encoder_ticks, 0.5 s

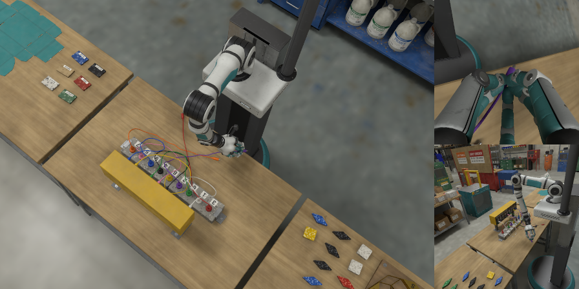R joints -10 71 126 -104 -37 83, 200 174 61, -48 51 -72, 84 50 -21, 7, tips 0 -11 145, 10 -3 144, 6 8 144, -6 12 145, -11 -5 145. Torso joints 935. Base. Camera 1022 525 1965, -37 -22 -90, -61 79 6
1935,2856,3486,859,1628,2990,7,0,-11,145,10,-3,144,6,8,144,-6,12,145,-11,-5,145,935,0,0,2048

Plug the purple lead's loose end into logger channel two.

1981,2654,3590,853,1631,2998,0,0,-6,143,5,-1,142,3,4,141,-3,4,141,-3,-1,141,935,0,0,2048
